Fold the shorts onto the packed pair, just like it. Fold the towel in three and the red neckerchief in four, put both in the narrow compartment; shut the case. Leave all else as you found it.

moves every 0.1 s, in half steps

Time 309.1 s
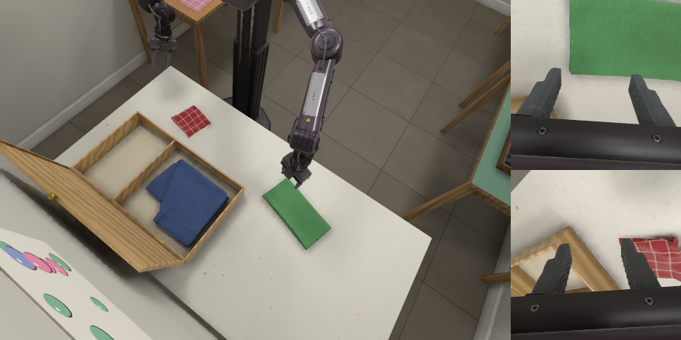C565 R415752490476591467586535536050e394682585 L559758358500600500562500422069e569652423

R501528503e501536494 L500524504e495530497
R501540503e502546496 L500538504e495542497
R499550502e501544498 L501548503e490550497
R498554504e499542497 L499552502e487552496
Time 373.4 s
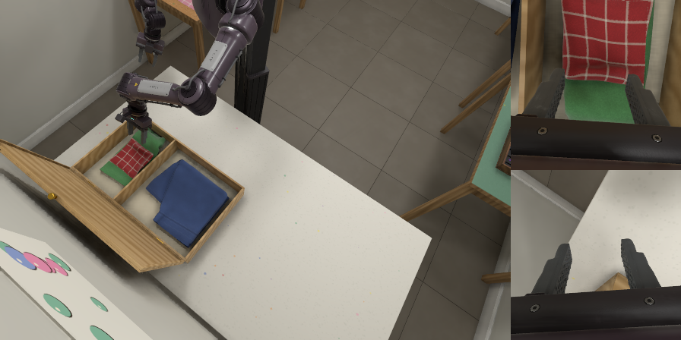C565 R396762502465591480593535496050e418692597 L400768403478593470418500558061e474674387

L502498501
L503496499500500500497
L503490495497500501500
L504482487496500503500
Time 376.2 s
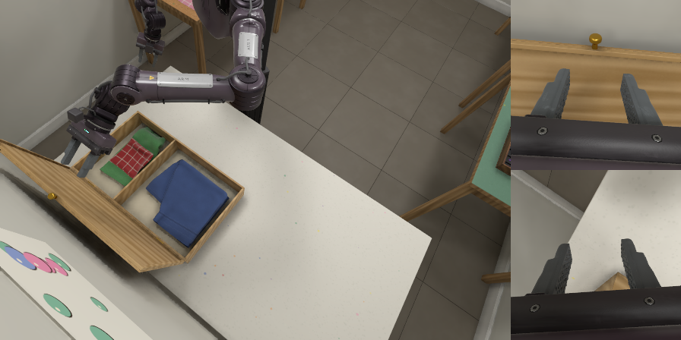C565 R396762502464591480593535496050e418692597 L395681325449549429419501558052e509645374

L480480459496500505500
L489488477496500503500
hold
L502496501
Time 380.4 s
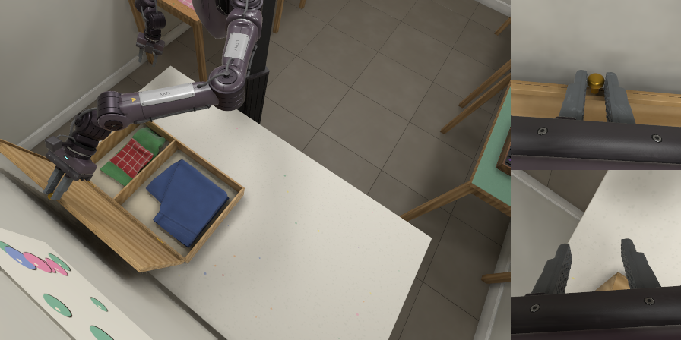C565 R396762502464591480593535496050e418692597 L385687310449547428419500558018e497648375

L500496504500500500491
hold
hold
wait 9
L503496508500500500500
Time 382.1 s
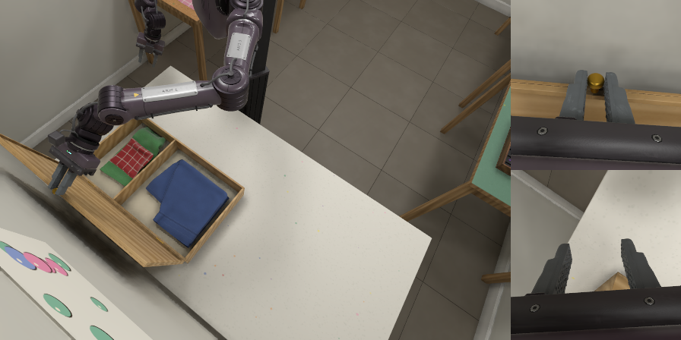C565 R396762502464591480593535496050e418692597 L388686314450550429418500558017e499647374

L523492536506502496500
L524494538506500496500
L524496538507500495500
L522496537507502495500
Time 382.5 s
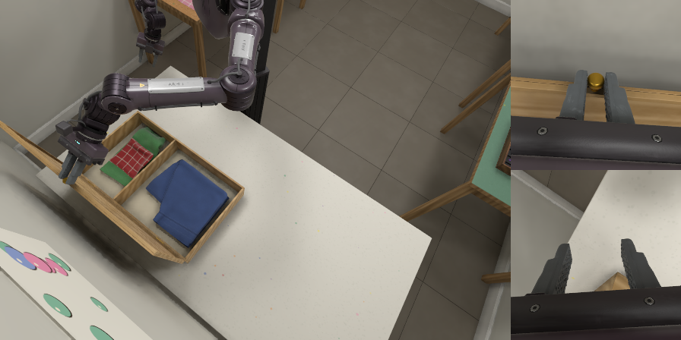C565 R396762502464591480593535496050e418692597 L392685320451554431418500558017e503646374

L522498537507502495500e510490503
L524500538507500495500
L524500538507500495500
L522502537507502495500
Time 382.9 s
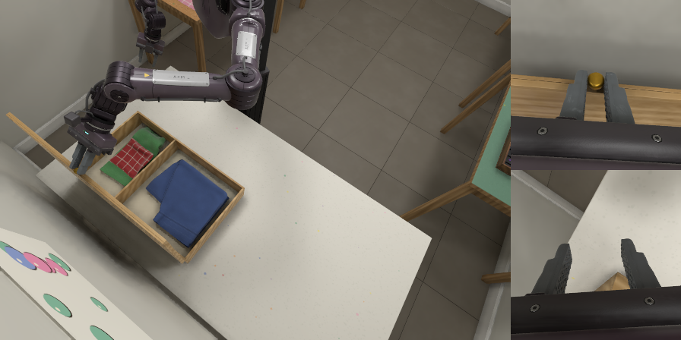C565 R396762502464591480593535496050e418692597 L398684328454560435418500558017e506645374

L522504537507502495500
L521504535506500496500
L516504530504500495500
L509504522504502495500
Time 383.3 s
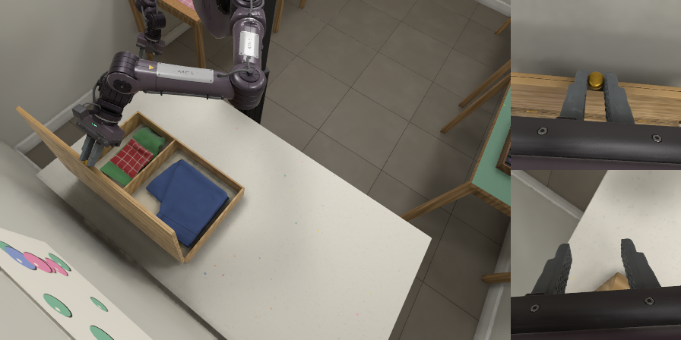C565 R396762502464591480593535496050e418692597 L402684334455563437418500558015e508644374

L505504516504502497500
L503508508501500498493
hold
hold
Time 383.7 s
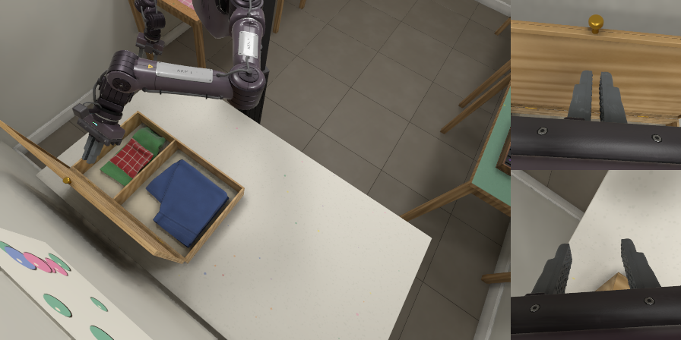C565 R396762502465591480593535496050e418692597 L402686336455564438419500558007e509645374

L505496503
L503496504
L501498503
hold
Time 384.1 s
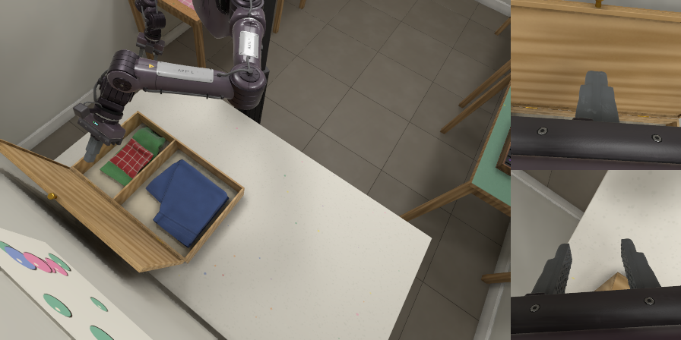C565 R396762502464591480593535496050e418692597 L402685336455564437419500558000e509644374

L501500503
hold
L500494500500500500510
L498488495503500499507
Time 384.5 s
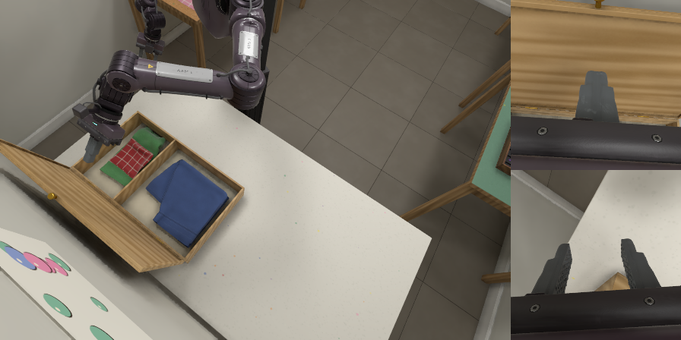C565 R396762502464591480593535496050e418692597 L402685335456564438419500558000e508644374

L493480488506500496514
L485474477507500495500
L478472467508500493517
L474474463510500494500
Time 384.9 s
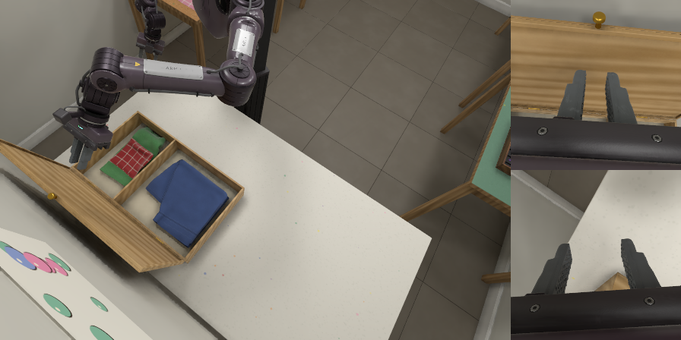C565 R396762502464591480593535496050e418692597 L398680328459570442419500558026e502642374

L472484462506500496514
L473492460
L475502461500500500505
L476508463
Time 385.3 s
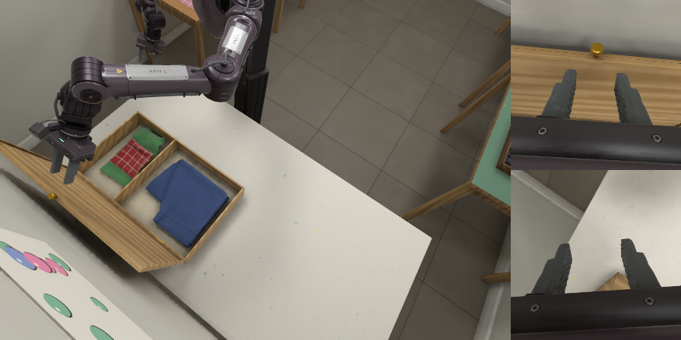C565 R396762502464591480593535496050e418692597 L391679319460572444419500558039e492640376

L480512472
L486510482
L494504490
hold
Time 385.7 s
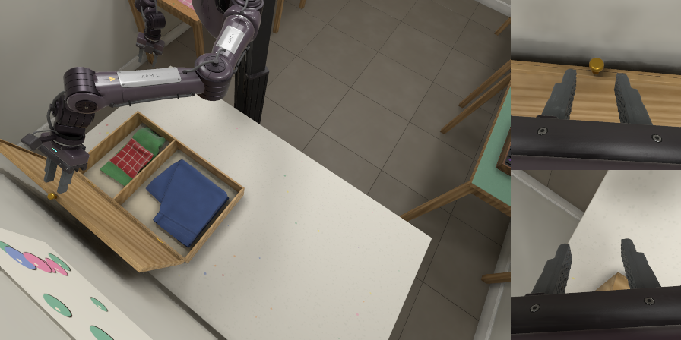C565 R396762502464591480593535496050e418692597 L388682315460572444419500558039e488641377

hold
hold
hold
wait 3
L500498504
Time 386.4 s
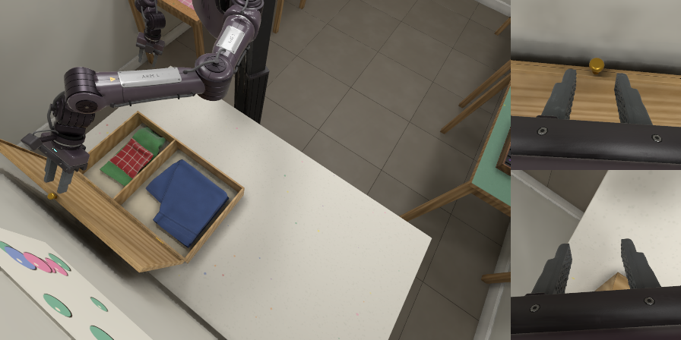C565 R396762502464591480593535496050e418692597 L388682315459572444419500558039e488641377

hold
hold
L503498504
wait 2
L500500500
L497502496
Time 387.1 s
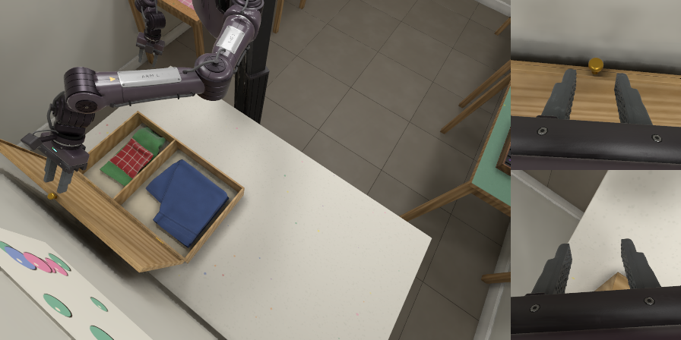C565 R396762502464591480593535496050e418692597 L388682315459572444419500558039e487641377

L495504496500500500497
L495504496
L495504496
L497502496
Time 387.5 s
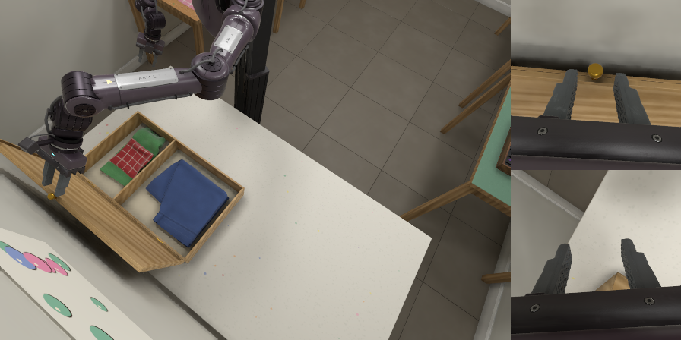C565 R396762502464591480593535496050e418692597 L387683313459572444419500558036e485641378

L498502495
L498504495
L495504496498500499496
L495504496
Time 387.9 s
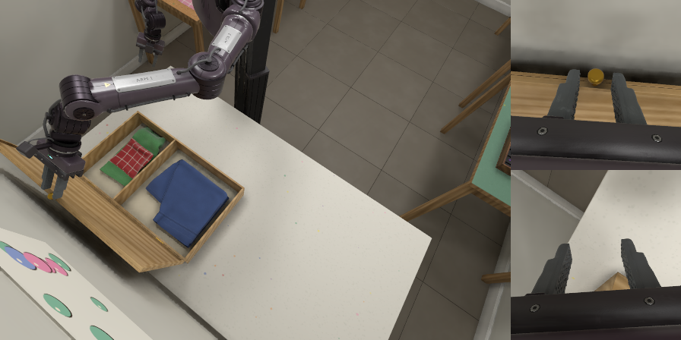C565 R396762502464591480593535496050e418692597 L386684311460572444419500558032e483641378

L497504496
L497504496
L497504496
L497504496
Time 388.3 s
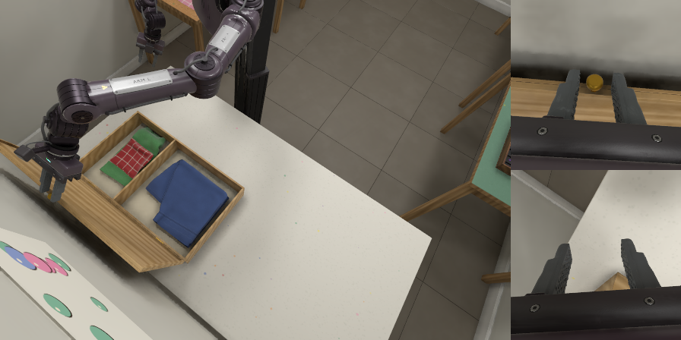C565 R396762502464591480593535496050e418692597 L384686310460572443419501558032e481642379

L497504496500500500497
L498506499
L501508503
L503508504
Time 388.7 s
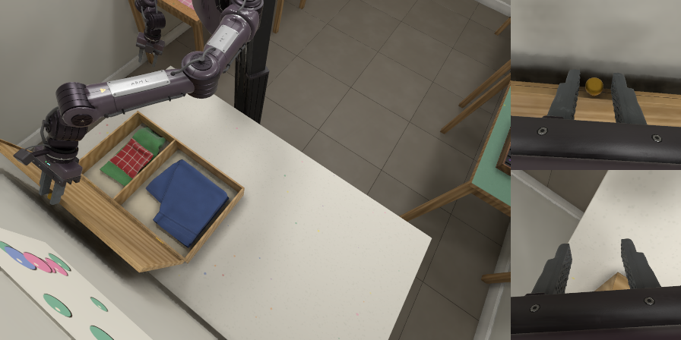C565 R396762502465591480593535496050e418692597 L383688309460572443419501558029e480642379

L505506504
L505504504
hold
hold
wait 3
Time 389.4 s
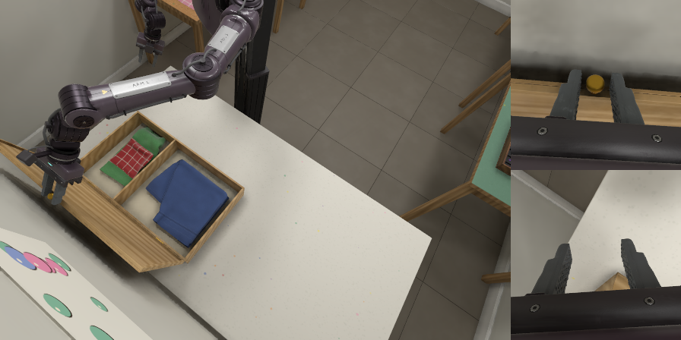C565 R396762502464591480593535496050e418692597 L384689309460572443419501558029e481643379

hold
L503498504500500500471
hold
hold
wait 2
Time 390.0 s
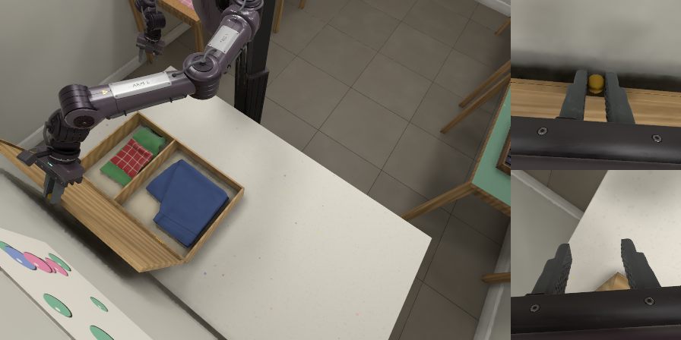C565 R396762502464591480593535496050e418692597 L384689309460572443419501558017e481643379

L502498505
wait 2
L504498506
L506498510502500501500
L508496515
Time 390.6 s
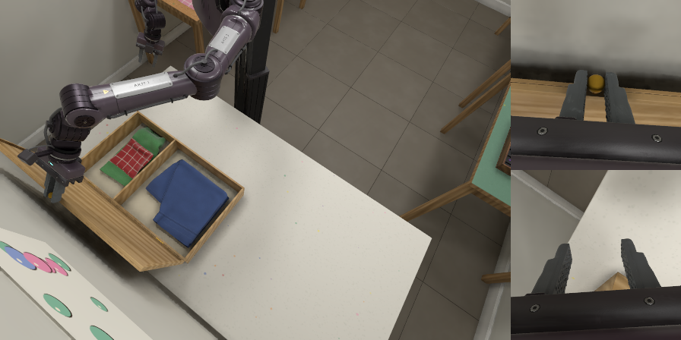C565 R396762502464591480593535496050e418692597 L384689309460572443419500558017e481643379

L513494520
L514494522503500499500
L514494525
L516494526503500499500
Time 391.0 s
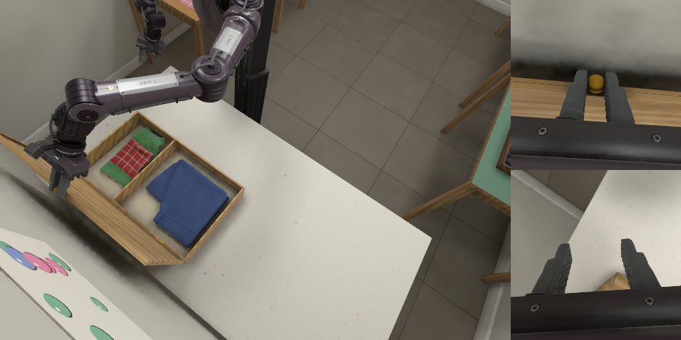C565 R396762502464591480593535496050e418692597 L387688314460572444418500558017e486643377

L515494528505500498500
L516496526
L514496525
L514496525503500499500
